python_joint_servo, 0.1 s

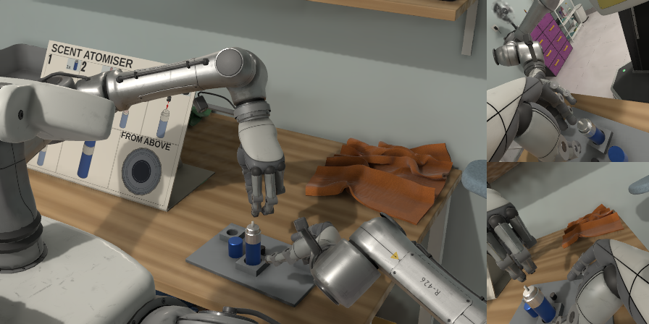R joints 45 64 -45 125 -138 39 -70, 559 -67 83, 13 85 -51, 99 -15 0, 39, tips 12 13 134, 16 89 135, 7 47 80, -11 43 71. L joints 83 38 -58 88 122 -86 -60, 593 9 132, 0 1 -100, 64 77 0, 23, tips 15 -31 134, 25 -70 136, 7 -71 135, -11 -43 71. Torso joints 537. Camera -372 -554 816, 75 46 -47, 52 -86 -1
right.servo_j([0.782, 1.116, -0.781, 2.188, -2.417, 0.687, -1.220])
right.gripper.move(0.039)
right.move_thumb(0.012, 0.013, 0.134)
right.move_index(0.016, 0.089, 0.135)
right.move_middle(0.007, 0.047, 0.080)
right.move_ring(-0.011, 0.043, 0.071)
left.servo_j([1.456, 0.666, -1.004, 1.541, 2.131, -1.506, -1.051])
left.gripper.move(0.023)
left.move_thumb(0.015, -0.031, 0.134)
left.move_index(0.025, -0.070, 0.136)
left.move_middle(0.007, -0.071, 0.135)
left.move_ring(-0.011, -0.043, 0.071)
torso.move(0.537)

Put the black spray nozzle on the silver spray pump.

right.servo_j([0.792, 1.263, -0.780, 2.195, -2.283, 0.580, -1.268])
right.move_ring(-0.011, 0.043, 0.070)
left.servo_j([1.434, 0.699, -1.016, 1.578, 2.079, -1.406, -0.935])
left.gripper.move(0.017)
left.move_thumb(0.015, -0.032, 0.134)
left.move_index(0.026, -0.070, 0.136)
left.move_middle(0.007, -0.070, 0.135)
left.move_ring(-0.011, -0.044, 0.071)
